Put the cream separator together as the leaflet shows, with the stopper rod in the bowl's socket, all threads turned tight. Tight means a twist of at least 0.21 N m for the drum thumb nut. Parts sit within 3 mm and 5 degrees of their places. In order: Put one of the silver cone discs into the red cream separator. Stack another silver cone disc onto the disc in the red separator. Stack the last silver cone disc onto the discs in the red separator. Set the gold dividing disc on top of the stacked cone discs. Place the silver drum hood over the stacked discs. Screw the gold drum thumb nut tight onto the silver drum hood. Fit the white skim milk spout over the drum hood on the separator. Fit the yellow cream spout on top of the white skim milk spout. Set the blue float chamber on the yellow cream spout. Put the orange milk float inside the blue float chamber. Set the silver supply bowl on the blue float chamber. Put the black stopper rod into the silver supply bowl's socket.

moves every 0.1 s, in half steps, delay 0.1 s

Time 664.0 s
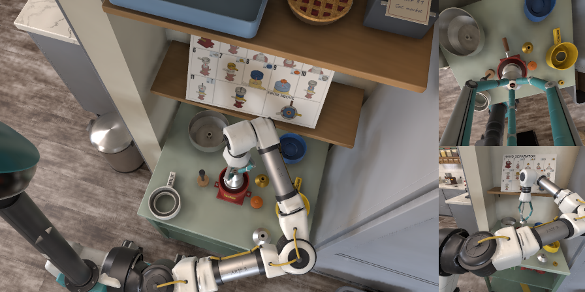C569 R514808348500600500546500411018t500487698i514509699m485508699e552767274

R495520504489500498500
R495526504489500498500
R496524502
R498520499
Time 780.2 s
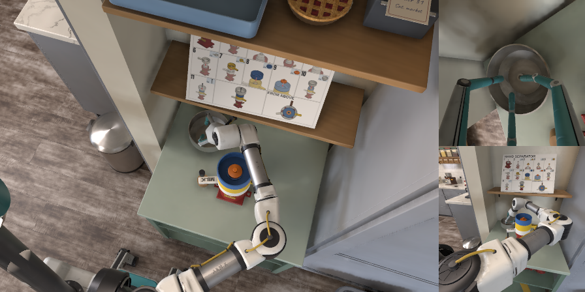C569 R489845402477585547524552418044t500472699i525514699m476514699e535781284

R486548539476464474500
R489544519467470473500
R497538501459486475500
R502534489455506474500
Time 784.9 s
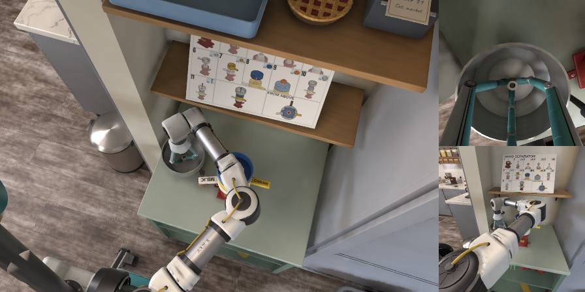C569 R463857377501600501532500405016t500487697i513508699m488507699e517772307

R487378455
R503368466
R520364475e512442472
R532364478e512440467
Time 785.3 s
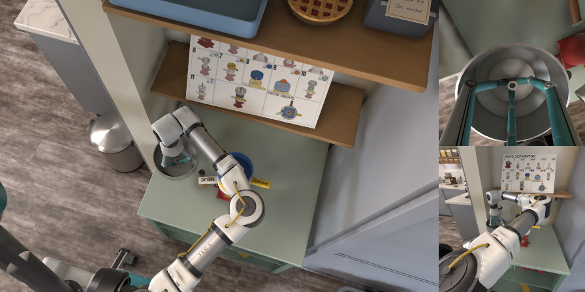C569 R460839368500600501532500405016t500487697i513508699m488507699e520764303

R543364479
R549368477m536483481
R557372476
R563378475
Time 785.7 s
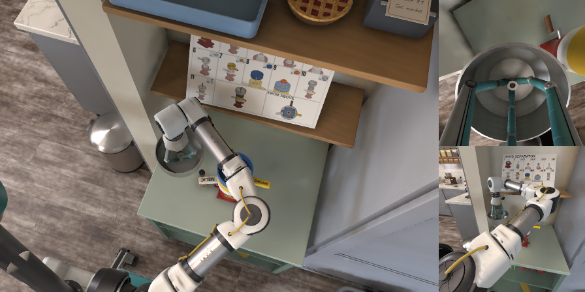C569 R466816365500600500532500405016t500487697i513508699m488507699e522754296

R574386473i465479481
R582396468
R595416463e527472439
R606434458e529470428
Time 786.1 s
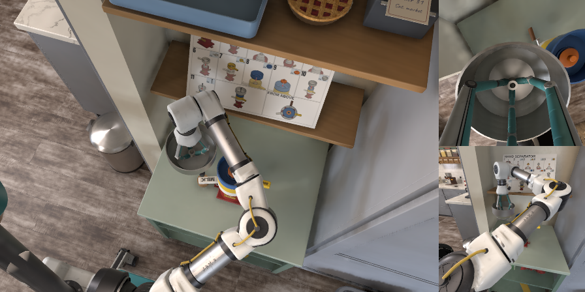C569 R479797360500600500532500405016t500487697i514508699m488507698e526748288

R615452454e535482420
R621466453e532486420
R616484457e531500429
R601498462t500524491i463480481e530512438
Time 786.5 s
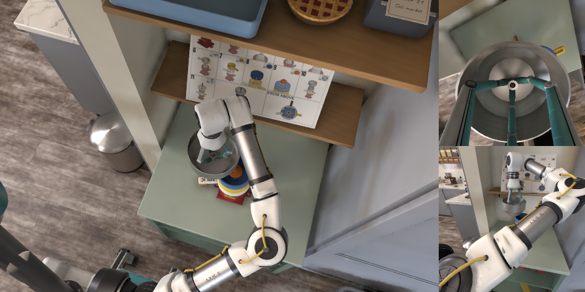C569 R498788353500600500532500405016t500487697i514507699m489508698e531744275

R571512470e523520458
R545518480e517518471
R521516490
R509508494
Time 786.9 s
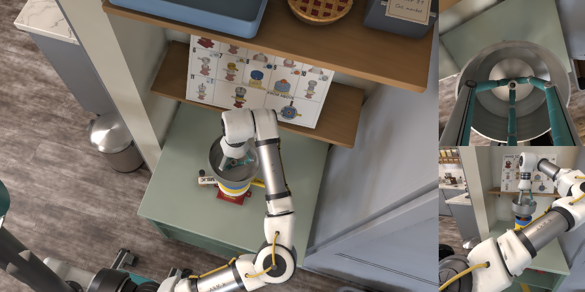C569 R513790348500600500532500405016t500487697i514507699m489508698e535746267

R502502497t501524491i462481480m534482482
hold
hold
hold
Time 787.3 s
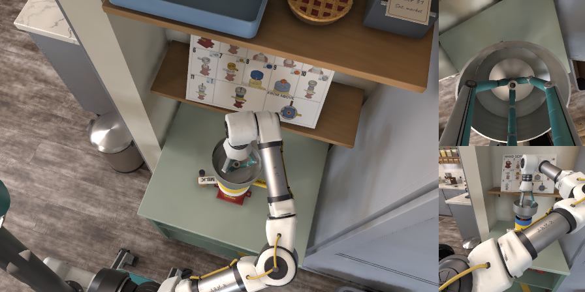C569 R514792347500600500532500405016t500487697i514508699m489508698e536746266

R497496498500502500500
hold
hold
hold
R493502500498500496500
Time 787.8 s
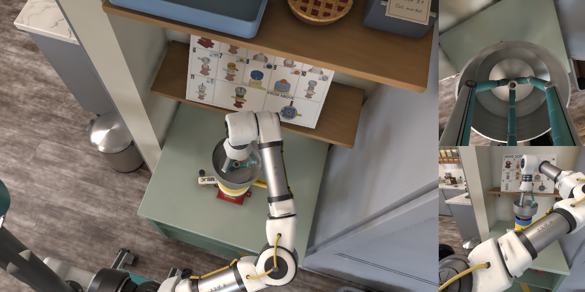C569 R514792347500600500531500405016t500487697i514508699m489508698e536747266

R490510501496500492500
R490514501496500492500
R491514499497500493500
R495512497t501523491i461481479
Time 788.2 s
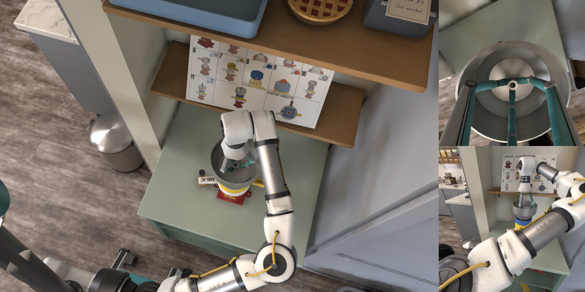C569 R514794348503600498531497405016t500487697i514508699m489508698e536746267

R497512498
R498508499500500500500
R498506499
hold
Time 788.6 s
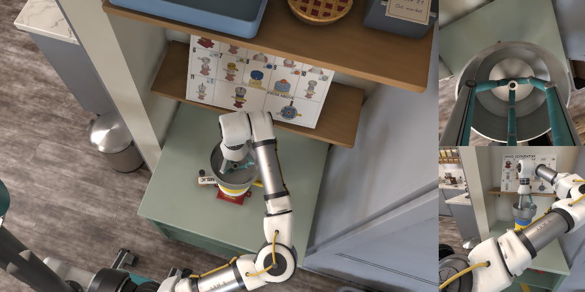C569 R514797348504600497531496405016t500487697i514508699m488508698e536747267

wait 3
Rt501512496i479490491m518491492
Rt500501500i500500501m500500501
Rt500499500i501500500m499500500
R497494498t500498500i501500500m499500500
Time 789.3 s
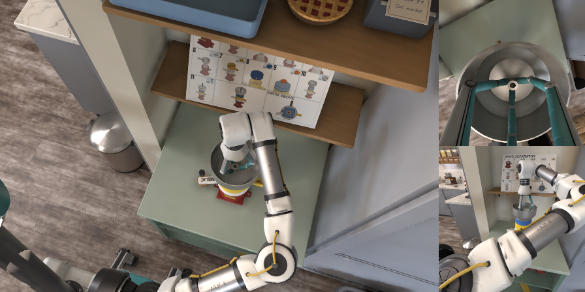C569 R514797348504600497531496405019t500486698i515509700m487509699e536748267

Ri501501499m499500499
R496492499t500498499i501501499m499501499
R496478499t500493501i506503500m494504500
R497456498t500492501i505503500m493504500
R497426498t500494502m495503501e484464502
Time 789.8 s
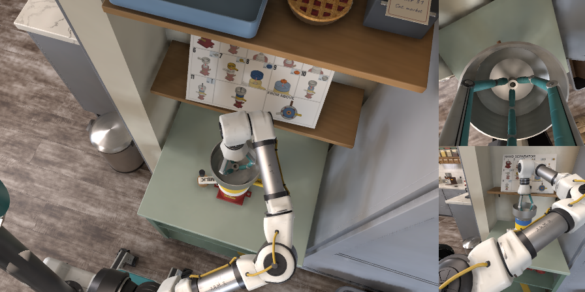C569 R514796348504600497531496405027t500481698i518511699m484510698e536747267

R496402499m498501501e472438503
R484394502499500497500m499500501e460422509
R469402506497500493500e454428522
R437428518493500486500e443434546
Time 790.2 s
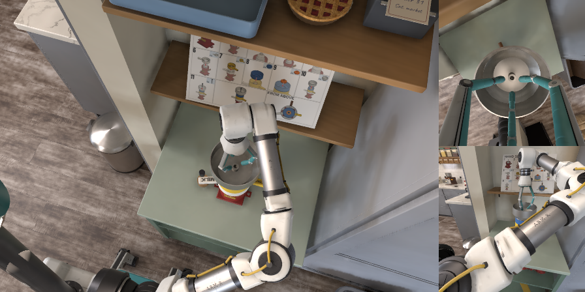C569 R513782348504600497531496405037t500475700i522513699m478513700e532738268

R404456532490502479500e423428564
R376486542488504475500e413434576
R367510543490504476500e413452583
R376536537491504482500e428478579
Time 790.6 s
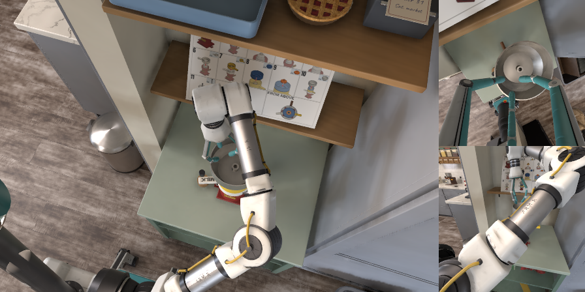C569 R501773352514599492529488405037t500475700i522513699m478513700e519725277

R397560532493504486500
R419586523495504489500
R438608516497504493500
R458628508498506496500
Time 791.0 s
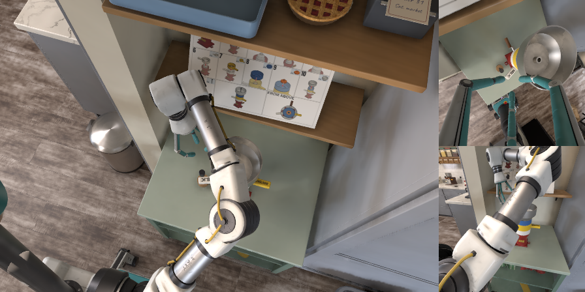C569 R483782358524596487525480405037t500475700i522513699m478513700e508723290

R473638504499506497500e509548537
R487640498499506497500e516552530
R500638493499506497500e523556523
R513626487500506500500e535562512
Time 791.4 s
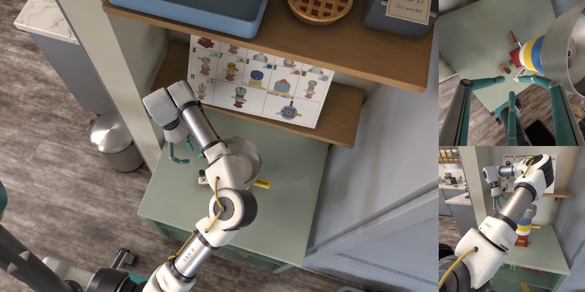C569 R478805359527595484521478405037t500475700i522513699m478513700e509730297

R527610485
R530580484501504503500
R526554486
R516530491502502501500
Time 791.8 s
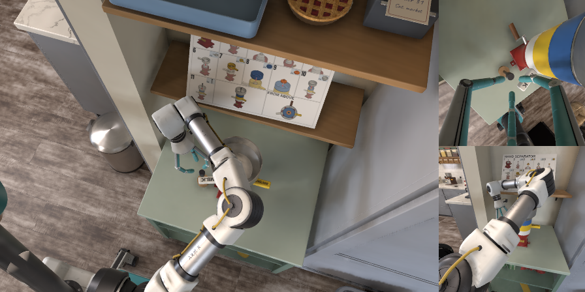C569 R481824357526595483519478404037t500475700i522513699m478513700e514739298

R509516494
hold
hold
hold
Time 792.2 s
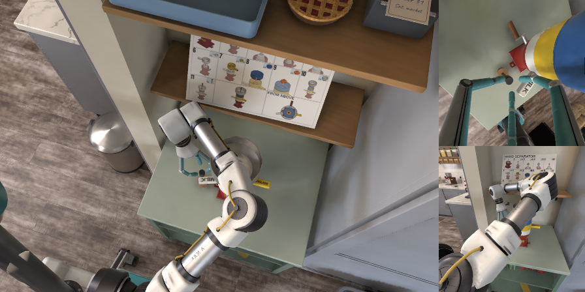C569 R484829356525595484518479404037t500475700i522513699m478513700e516741297

R498498499
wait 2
R497510498
R497524498502500501500
R498538496
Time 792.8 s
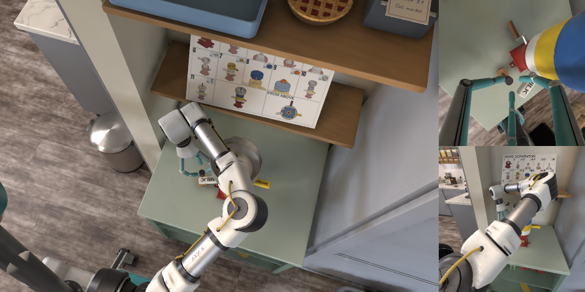C569 R484830356525595484518479404037t500475700i522513699m478513700e516741297

R498542496
R497536498
R497526498
R498518499
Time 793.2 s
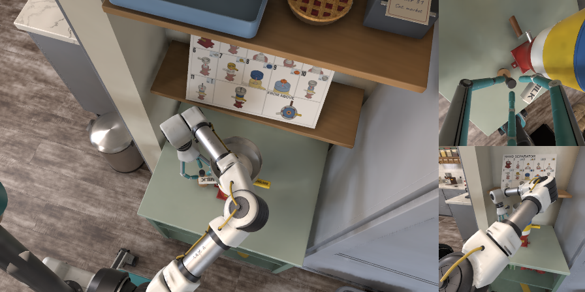C569 R484837356525596484518479404037t500475700i522513699m478513700e517745298

R498510499
hold
hold
hold
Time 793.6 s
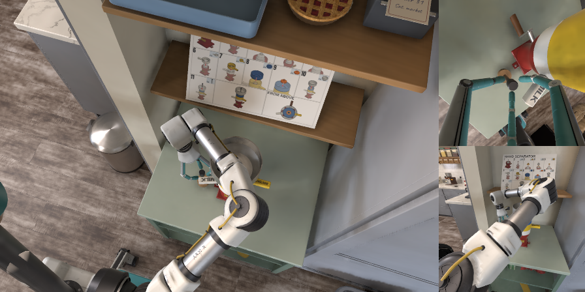C569 R484839356525596484518480404037t500475700i522513699m478513700e518746298

Rt500503500i498499500m503498500
Rt500505500i496498500m505497500
Rt500505500m505497500
Rt500505500i497498500m505497500
Rt500505500i497498500m505497500
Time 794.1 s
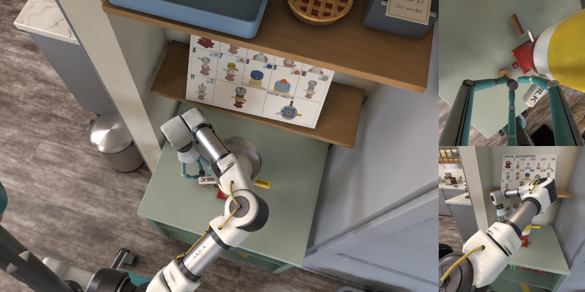C569 R484839356525596484518480404027t500481700i518511699m483510700e518746298

Rt500505500i497498500m505497500
Rt500501500i496498500m501500500
Rt500506498i493496498m508495497
Rt500512495i486491494m516490493
Rt500515495i483490493m519489492
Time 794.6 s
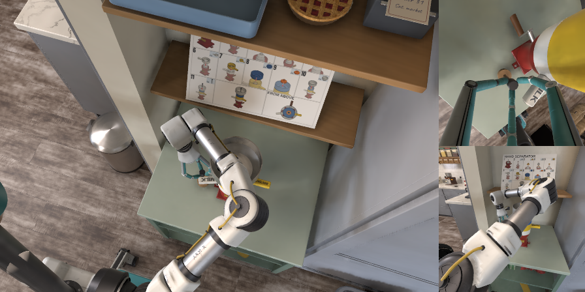C569 R484839356525596484518480404021t500484700i516510700m486508700e518746298

R497494498m518489492
R497480498t500513496
R496462499
R494444501
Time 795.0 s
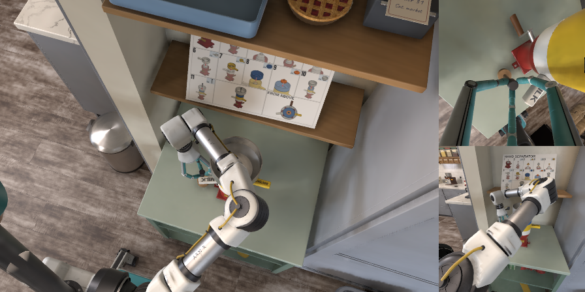C569 R484838356525596484518480404019t500485699i515509699m487508699e518746298

R491434503e489472495
R478420507498500499500
R466408511t500514495i483489493m518488492
R466388508
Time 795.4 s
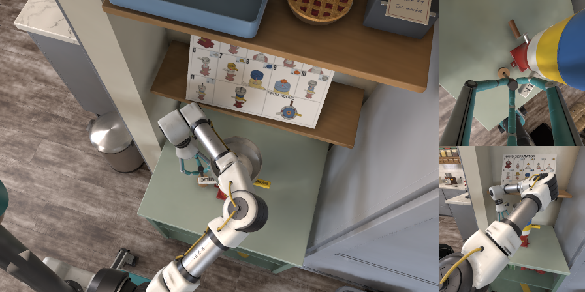C569 R483828357524596484518480404019t500485699i515509699m487508699e516741297

R472374505i482489493m519487492
R484364499500498500500t500515495i481489492e477448484
R493360496m520487491
R503358492
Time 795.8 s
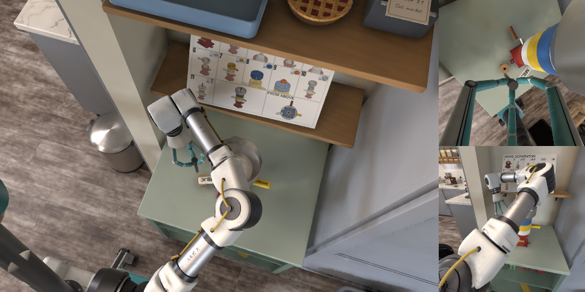C569 R478811358525596484518479404019t500485699i515509699m487508699e511733296

R509360489e480452477
R512360489e470438470
R515360488e465438469
R519358486e465444474
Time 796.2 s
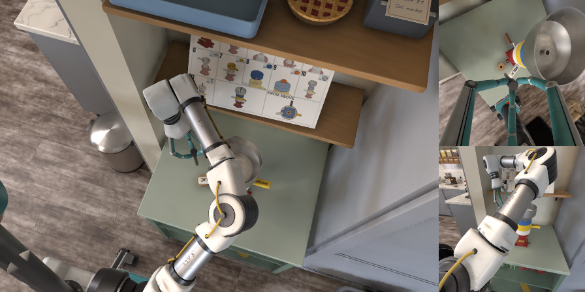C569 R480785357524596484519479404019t500485699i515509699m487508699e507724292

R524362485e460444470
R534368485e449432461
R544376481e439426454
R562396476e452438453
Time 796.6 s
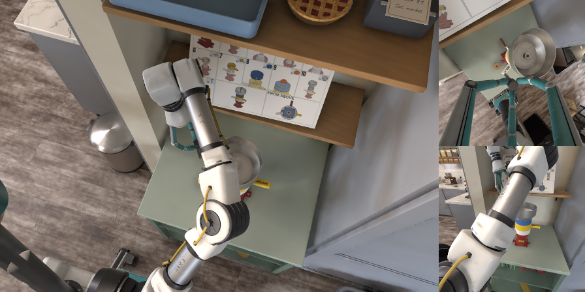C569 R483765355524596484519479404019t500485699i515509699m487508699e500713286

R580422474e474460456
R603454473e506482463
R614478473e528502468
R605506477501502498500m520486491e548520479
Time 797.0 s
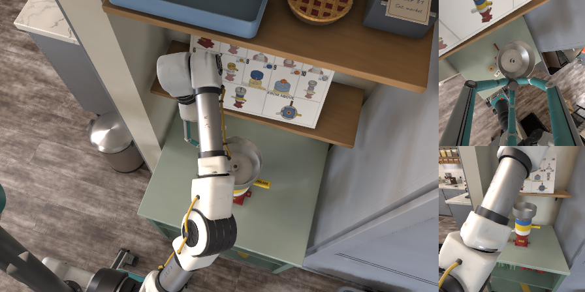C569 R497748351524596484519479404019t500485699i515509699m487508699e495704278

R583532484e561536488
R552558491499502497500e568548495
R523574494e567552501
R505568496
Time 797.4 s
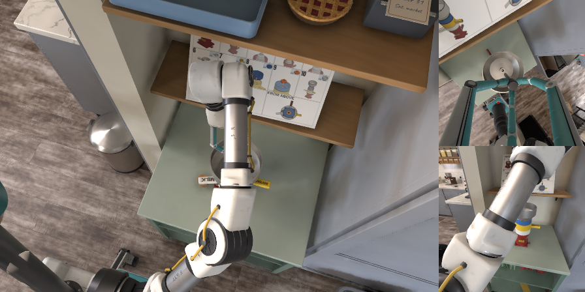C569 R512750348524596484518480404019t500485699i514509699m487508699e504708274

R497552498
R496530499
R496518499
hold
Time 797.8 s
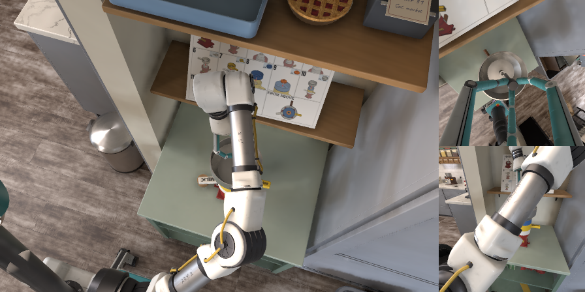C569 R514762348525595484518479404019t500485699i514509699m487508699e510713273

R497502498
hold
hold
hold
R497508498503500507500
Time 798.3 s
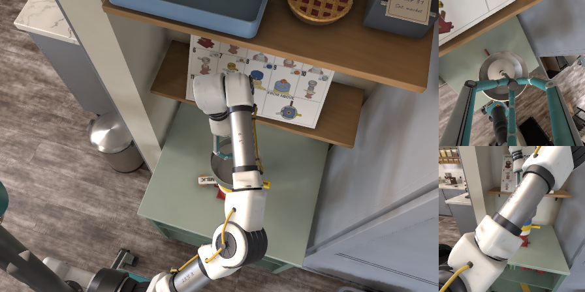C569 R514763348525595484518479404019t500485699i514509699m487508699e511714273

R496516499503500509500
R498522499503500509500
R498522499e522524503
R497522498e523526506
